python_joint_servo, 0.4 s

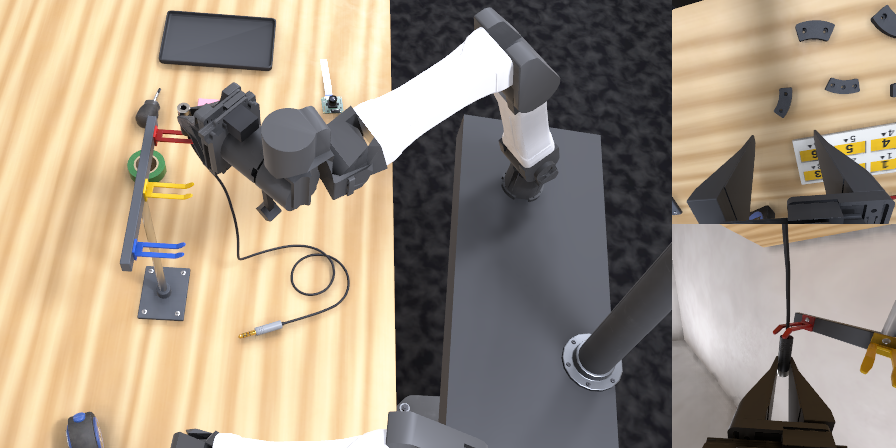R joints 38 24 84 -16 163 -1, 555 -116 336, 83 -56 -1, 56 83 -5, 14. L joints -1 30 89 63 89 -1, 401 300 78, -4 -2 -100, 0 100 -2, 75. Camera 353 493 1127, 0 -53 -85, -99 -13 8
right.servo_j([0.669, 0.422, 1.457, -0.280, 2.838, -0.021])
right.gripper.move(0.014)
left.servo_j([-0.010, 0.527, 1.557, 1.102, 1.549, -0.014])
left.gripper.move(0.075)

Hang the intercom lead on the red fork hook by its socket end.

right.servo_j([0.652, 0.482, 1.404, -0.282, 2.819, -0.021])
right.gripper.move(0.004)
